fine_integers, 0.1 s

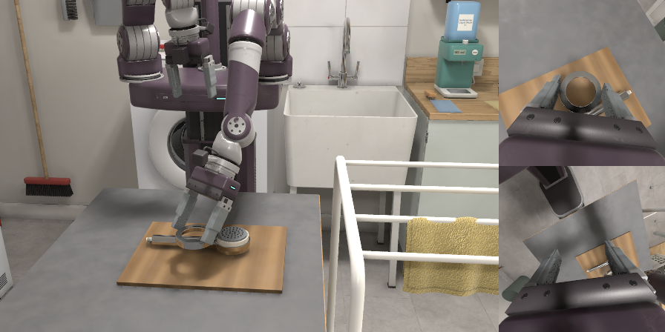R 335 30 294, -8 9 -99, 26 96 7, 83. L 634 83 84, 50 -36 -79, -58 -82 1, 76. Base. Camera 1508 302 574, -92 -11 -37, -11 99 -1
33518,3009,29410,-4019,-30255,-1240,8288,63433,8253,8378,26666,-8425,9106,7615,0,0,0

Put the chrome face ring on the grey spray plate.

36143,2555,27181,-6035,-29473,-1942,7890,60122,11995,8152,27061,-7754,9058,6699,-1,-4,1
